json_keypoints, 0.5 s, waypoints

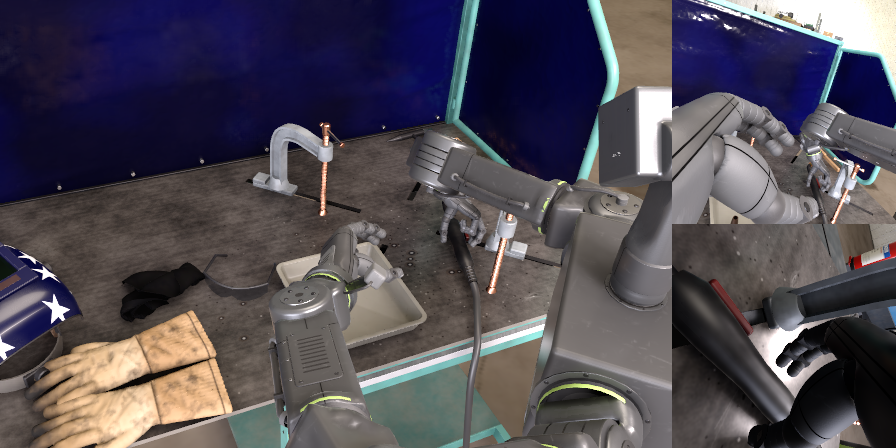R 330 -561 936, -4 37 -93, -90 -41 -13, 52, tips 13 7 104, 20 72 105, 6 72 105, -8 34 55, -18 33 48. L 349 10 1331, -51 -73 -46, -71 66 -26, 45, tips 13 -10 105, 20 -68 106, 5 -68 105, -8 -33 56, -18 -33 50. Camera 180 677 1913, 26 -74 -62, -93 -37 5
{"right": {"points": [334.2, -605.1, 1047.8, 362.3, -546.2, 940.9, 297.3, -576.1, 931.7], "thumb": [12.5, 7.2, 104.4], "index": [19.8, 71.8, 105.1], "middle": [5.6, 72.1, 104.9], "ring": [-8.3, 33.8, 55.1], "little": [-18.1, 33.3, 48.2]}, "left": {"points": [410.0, 97.1, 1386.8, 325.7, 31.5, 1323.0, 371.9, -11.6, 1340.0], "thumb": [12.9, -10.3, 104.7], "index": [19.9, -68.3, 105.8], "middle": [5.4, -68.3, 105.5], "ring": [-8.3, -33.4, 55.8], "little": [-17.6, -32.7, 49.8]}}

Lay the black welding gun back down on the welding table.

{"right": {"points": [388.4, -563.4, 1119.0, 414.5, -514.0, 1006.8, 348.8, -544.7, 1001.6], "thumb": [12.5, 6.4, 104.6], "index": [20.2, 73.0, 105.0], "middle": [5.6, 72.5, 105.0], "ring": [-8.4, 33.7, 54.4], "little": [-18.1, 33.3, 49.2]}, "left": {"points": [410.1, 97.7, 1386.6, 325.7, 32.2, 1322.8, 372.2, -11.2, 1339.9], "thumb": [12.6, -10.1, 104.9], "index": [20.8, -67.6, 105.2], "ring": [-8.4, -34.3, 54.9], "little": [-17.0, -32.7, 49.1]}}
